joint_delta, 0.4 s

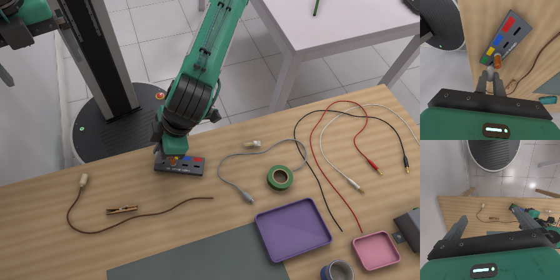R joints 110 22 -137 126 82 -48 100, 408 -116 301, 0 0 -100, 0 100 0, 110. L joints 37 17 -66 72 63 -66 -65, 540 10 59, -11 -39 -91, 96 -28 1, 15. Torso joints 888. Camera 874 -44 684, -43 25 -87, 49 87 1

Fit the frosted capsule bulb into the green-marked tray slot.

L499495501484506503489495
